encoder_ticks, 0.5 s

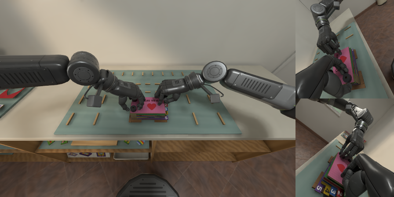R joints 101 51 -87 107 129 -47 -49, 463 -56 76, 0 35 -94, -1 94 35, 0, tips 21 44 80, 17 51 125, 6 43 74, -10 40 66, -22 39 60. L joints 129 45 -109 118 110 -45 -6, 436 62 81, 0 0 -100, -28 96 0, 31, tips 16 -24 124, 23 -70 126, 6 -70 126, -10 -41 65, -22 -39 59. Torso joints 148. Base. Head 0 36. Camera 190 0 419, 66 0 -75, 0 -100 0
3200,2624,1063,3270,3520,1509,1492,0,21,44,80,17,51,125,6,43,74,-10,40,66,-22,39,60,3518,2556,803,3396,3296,1542,1981,31,16,-24,124,23,-70,126,6,-70,126,-10,-41,65,-22,-39,59,148,0,0,2048,2049,2458

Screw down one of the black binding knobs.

3198,2623,1059,3269,3516,1510,1492,0,21,44,80,16,53,125,6,43,75,-10,41,66,-22,39,60,3617,2477,751,3530,2892,1410,2873,32,15,-24,124,23,-70,126,6,-70,126,-10,-41,65,-21,-39,59,148,0,0,2048,2049,2458
